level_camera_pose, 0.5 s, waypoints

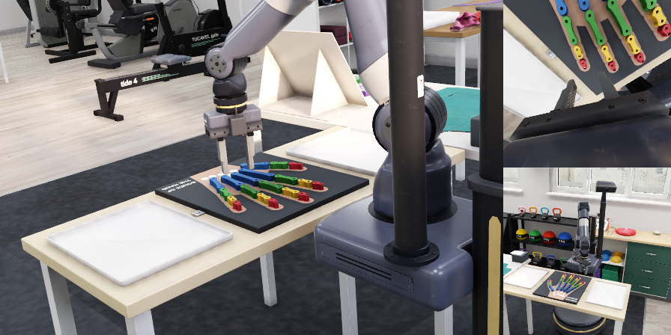R -74 461 1391, 0 100 0, 96 0 30, 45. Base. Camera 1375, -3 32 95, 100 10 0
R481615598500600500596500530045 B500500500

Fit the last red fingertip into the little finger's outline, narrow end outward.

R488605595500600500596500529060
